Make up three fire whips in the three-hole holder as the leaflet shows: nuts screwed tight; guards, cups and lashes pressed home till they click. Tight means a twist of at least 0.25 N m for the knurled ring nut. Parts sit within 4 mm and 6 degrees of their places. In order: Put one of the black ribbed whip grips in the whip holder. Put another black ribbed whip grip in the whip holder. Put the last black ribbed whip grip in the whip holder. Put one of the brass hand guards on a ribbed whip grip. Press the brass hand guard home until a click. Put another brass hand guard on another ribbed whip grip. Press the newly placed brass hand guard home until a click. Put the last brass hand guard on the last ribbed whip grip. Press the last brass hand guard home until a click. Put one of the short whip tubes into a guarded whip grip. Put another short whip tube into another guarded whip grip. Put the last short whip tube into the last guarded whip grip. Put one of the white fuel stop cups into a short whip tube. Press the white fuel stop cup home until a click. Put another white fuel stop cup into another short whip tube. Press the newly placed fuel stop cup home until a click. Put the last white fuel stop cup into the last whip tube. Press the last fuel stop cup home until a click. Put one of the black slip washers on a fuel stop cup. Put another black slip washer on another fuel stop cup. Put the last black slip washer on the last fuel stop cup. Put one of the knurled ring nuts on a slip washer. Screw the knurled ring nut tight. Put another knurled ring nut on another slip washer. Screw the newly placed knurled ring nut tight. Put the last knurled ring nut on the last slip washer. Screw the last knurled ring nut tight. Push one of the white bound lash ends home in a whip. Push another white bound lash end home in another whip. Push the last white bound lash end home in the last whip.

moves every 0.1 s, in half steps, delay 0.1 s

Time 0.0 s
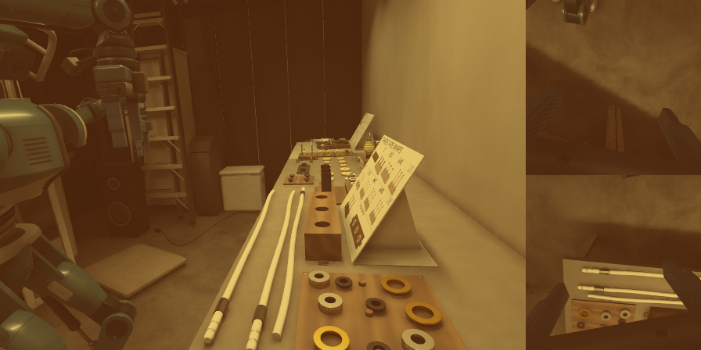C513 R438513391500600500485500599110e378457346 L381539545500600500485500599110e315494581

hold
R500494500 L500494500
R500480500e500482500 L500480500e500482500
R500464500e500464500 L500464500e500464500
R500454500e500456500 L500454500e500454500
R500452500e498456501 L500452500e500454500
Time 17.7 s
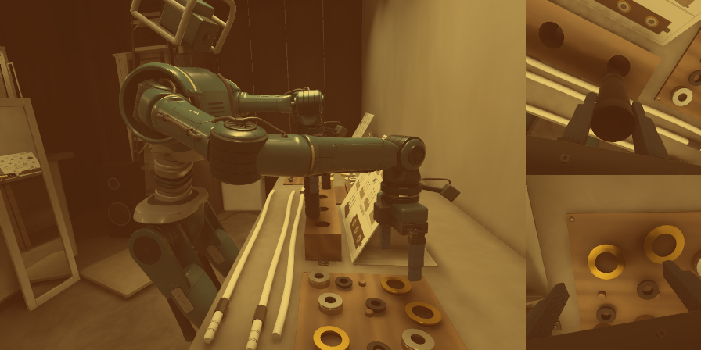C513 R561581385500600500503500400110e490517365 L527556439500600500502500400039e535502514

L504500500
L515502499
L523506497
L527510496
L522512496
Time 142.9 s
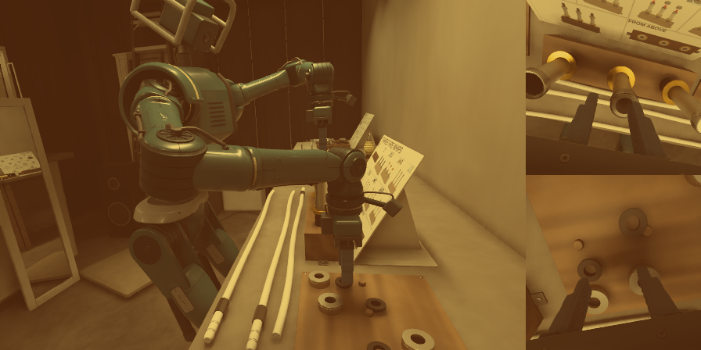C513 R535584384500600500484500401054e468518353 L542537474501600500482500402041e534473549

L544496590501500502500
L545504591
L544510590e474512569
L543516590500500500500e471510563
L544522588
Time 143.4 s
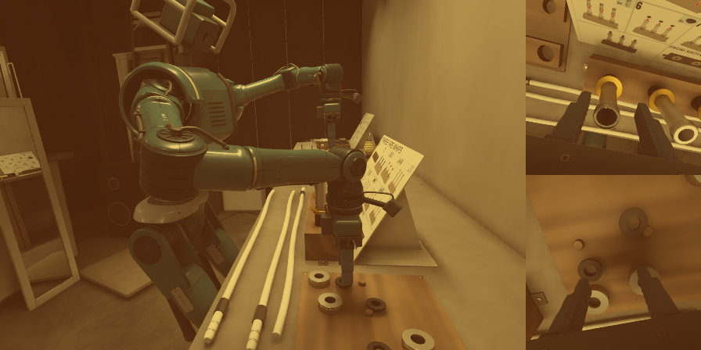C513 R535584384500600500484500401054e468518353 L555537498500600500482500402052e528476569

L544528585
L543534586500500500500
L542538584
L541544582
L540548581
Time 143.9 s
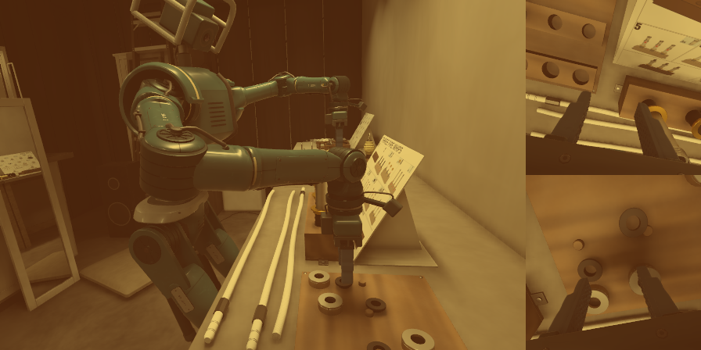C513 R535584384500600500484500401054e468518353 L567545522500600500482500402052e521483583

L540550581
L539550579
L538552577
L539552579e496518506
L541552578e497518504
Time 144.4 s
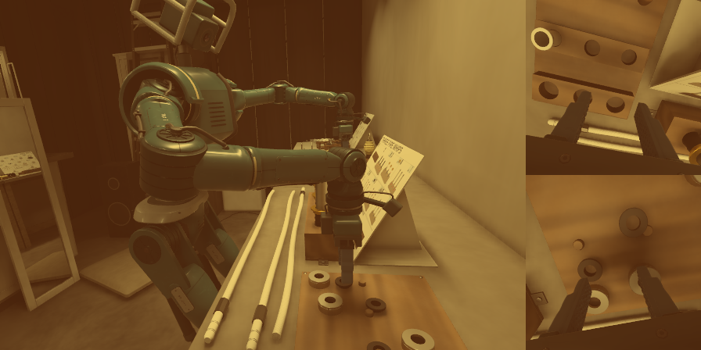C513 R535584384500600500484500401054e468518353 L578559545500600500482500402052e517490589

L541548578e502522499
L540546576e507522492
L537540571e510520488
L529526555
L518514536501500497500
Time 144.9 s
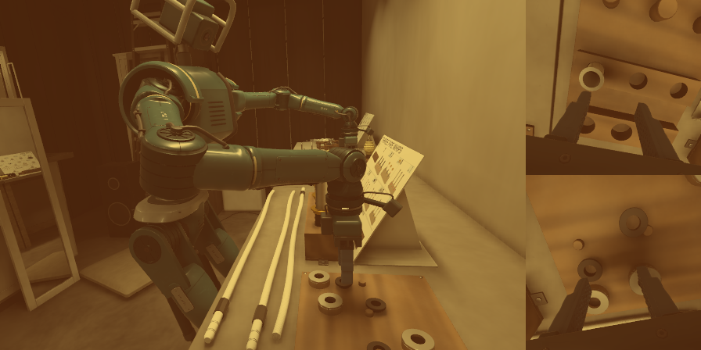C513 R535584384500600500484500401054e468517353 L588572566499600500482500402052e519496587

L510506515
L503502505
hold
L500500500
L500502500
L502518504
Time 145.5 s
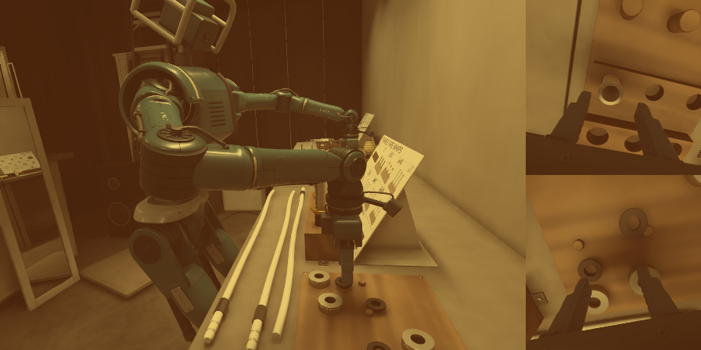C513 R535584384500600500484500401054e468517353 L591574571500600500482500402052e520497586

L503534505
L502536504
L503530501
L502516499
hold
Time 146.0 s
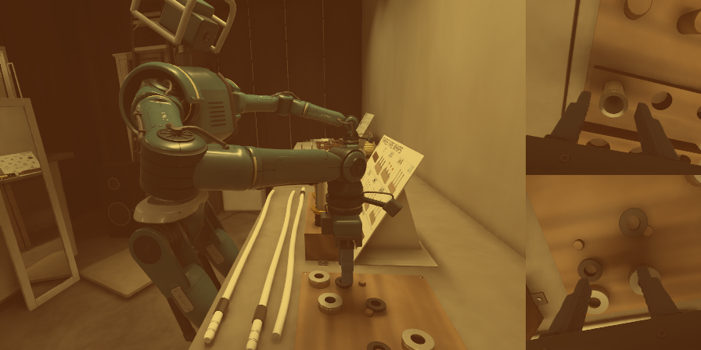C513 R535584384500600500484500401054e468517353 L591582572500600500482500402052e521501584

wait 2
L500500500
L500500500500500500460
L500500500500500500460
L500500500500500500460
L500500500500500500460
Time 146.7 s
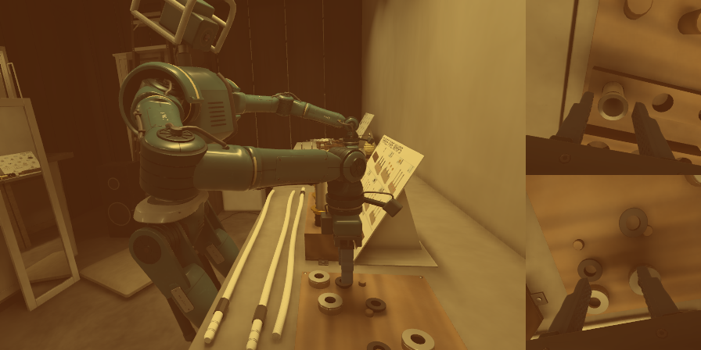C513 R535584384500600500484500401054e468517353 L591582572500600500482500402037e521501584

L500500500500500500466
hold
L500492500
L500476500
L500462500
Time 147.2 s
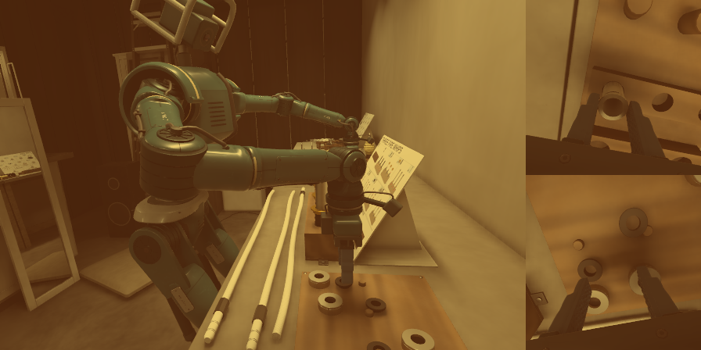C513 R535584384500600500484500401054e468517353 L591582572500600500482500402033e521501585

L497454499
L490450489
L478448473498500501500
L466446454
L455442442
